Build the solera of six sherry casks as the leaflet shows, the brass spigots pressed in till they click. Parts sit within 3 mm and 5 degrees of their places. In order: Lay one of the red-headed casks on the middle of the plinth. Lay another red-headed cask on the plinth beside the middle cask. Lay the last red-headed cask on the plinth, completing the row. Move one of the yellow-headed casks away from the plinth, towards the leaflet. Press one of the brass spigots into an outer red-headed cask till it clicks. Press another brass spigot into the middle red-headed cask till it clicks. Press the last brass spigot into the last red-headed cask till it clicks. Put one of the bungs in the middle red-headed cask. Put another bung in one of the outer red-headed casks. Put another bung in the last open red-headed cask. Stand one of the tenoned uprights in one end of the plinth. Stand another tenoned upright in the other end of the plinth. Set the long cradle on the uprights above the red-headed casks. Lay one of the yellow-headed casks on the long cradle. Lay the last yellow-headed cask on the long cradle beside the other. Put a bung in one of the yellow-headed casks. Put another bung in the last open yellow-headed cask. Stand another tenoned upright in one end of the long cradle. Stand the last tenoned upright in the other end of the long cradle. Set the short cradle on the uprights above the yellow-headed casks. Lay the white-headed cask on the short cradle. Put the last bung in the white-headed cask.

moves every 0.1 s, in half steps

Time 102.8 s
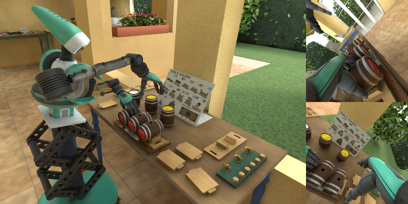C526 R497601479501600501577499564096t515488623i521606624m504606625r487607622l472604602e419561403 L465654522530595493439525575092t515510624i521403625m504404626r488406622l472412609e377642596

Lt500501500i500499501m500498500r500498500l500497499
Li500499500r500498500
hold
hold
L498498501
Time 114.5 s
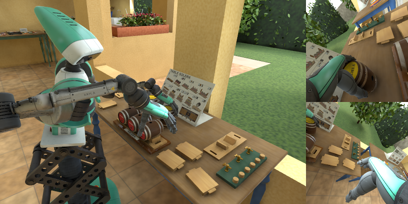C526 R504601400501600500594499535096t515488623i521606624m504606625r487607622l472604602e405561354 L524655523509599496405510530096t515509623i521390622m504400625r487403621l472403606e424635566

Lt500471502i500519505m500508500
Lt501456500i499524504m500513500
Li499518503m500513500r500503501
Lt502452497i499521503m500522498r501507501l500503501
Ll501506503
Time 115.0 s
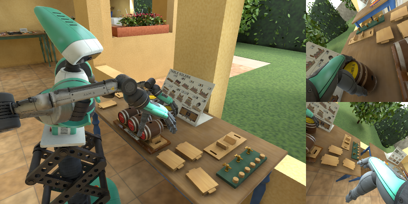C526 R504601400501600500594499535096t515488623i521606624m504606625r487607622l472604602e405561354 L524655523509600496405509530089t516504625i521401625m504400625r487403622l472401605e424634566

Lm501522498
Lt501452497r500504500
L500496500
L500490500
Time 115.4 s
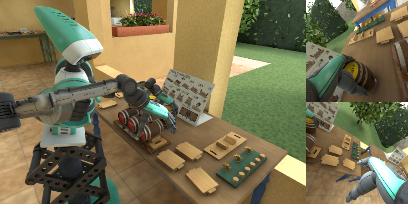C526 R504601400501600500594499535096t515488623i521606624m504606625r487607622l472604602e405561354 L524655523508600496405509531088t516504625i521402626m504401625r487404622l473406608e424634566

L500480500
L500470500
L500462500
L500458500
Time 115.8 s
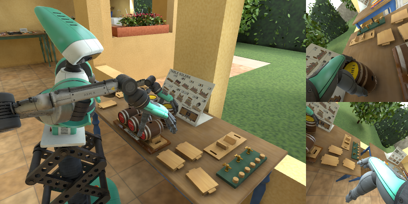C526 R504601400501600500594499535096t515488623i521606624m504606625r487607622l472604602e405561354 L524650523509600496405510530088t516505625i521402626m504402625r487404622l473407608e425633567

L500460500i499519503r500505500
L497470500
L497482500
L500490500
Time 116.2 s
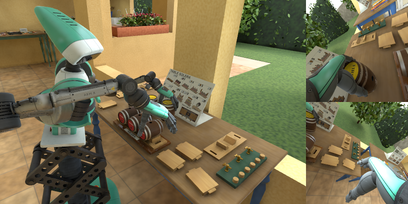C526 R504601400501600500594499535096t515488623i521606624m504606625r487607622l472604602e405561354 L524644523509599496405510531089t516505624i521402626m504402625r487405622l473407608e427631567

L500494500
L500496500
Lt500451498i499518503m501519499
hold
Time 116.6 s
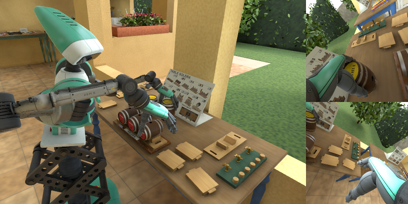C526 R504601400501600500594499535096t515488623i521606624m504606625r487607622l472604602e405561354 L524643523509599496405510531089t515506624i521401626m504402625r487406622l473407608e427631567

hold
hold
hold
L499496498
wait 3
L505486496500498503500
L512474492497494505500
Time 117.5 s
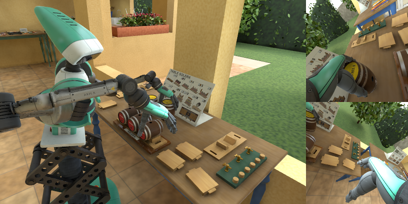C526 R504601400501600500594499535096t515488623i521606624m504606625r487607622l472604602e405561354 L525643523508600496405509530090t515506624i521401626m504403625r487406622l473407608e428631567

L524450485494486508500i499517502r501505501
L533434480495478510500
L540426474496470511500
L545434470498464510500m501520499r501504500
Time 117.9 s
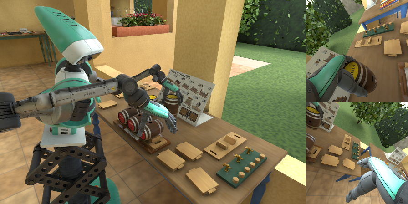C526 R504601400501600500594499535096t515488623i521606624m504606625r487607622l472604602e405561354 L531631519502600493401503516089t515505625i521402626m504402626r487405622l473407608e439624561

L547450466500462506500
L548468464501462504500
L548486464504462502500
L548500464506460498500
